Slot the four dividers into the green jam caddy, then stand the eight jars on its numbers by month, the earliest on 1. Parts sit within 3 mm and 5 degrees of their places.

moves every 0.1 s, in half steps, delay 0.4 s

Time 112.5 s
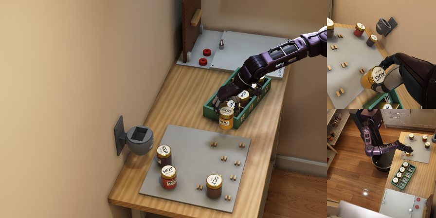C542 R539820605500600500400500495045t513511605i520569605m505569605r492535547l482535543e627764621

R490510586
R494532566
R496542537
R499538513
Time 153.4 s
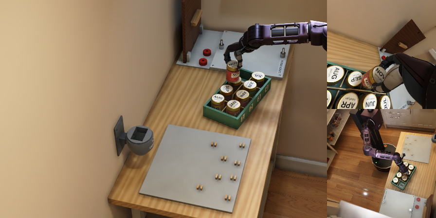C542 R553813663500600500445500583045t513512605i520570605m505570605r492535548l482534543e630761621

R508544514
R501528498
R500512496
R502502494
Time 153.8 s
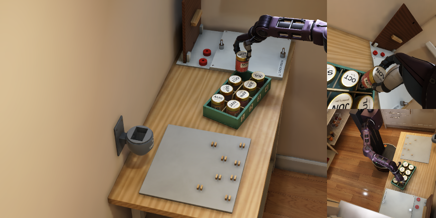C542 R563818681500600499446501584045t513512605i520570605m505570605r492535548l482534543e631764622

R501498496
hold
hold
hold
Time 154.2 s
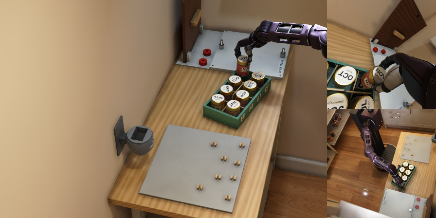C542 R564825683500600500446500584045t513512605i520570605m505570605r492535548l482534543e629768622

hold
hold
hold
R502494494
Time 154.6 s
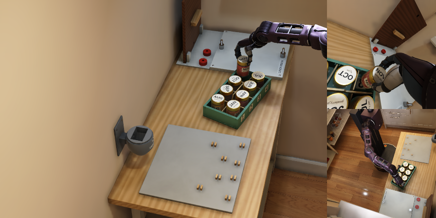C542 R564825683500600500446500584045t513512605i520570605m505570605r492535548l482534543e629768622

hold
hold
hold
R499510497
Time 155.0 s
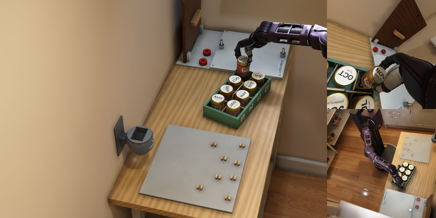C542 R564825683500600500446500584045t513512605i520570605m505570605r492535548l482534543e629768622

R499524497
R500538496
R500544496
R501542496
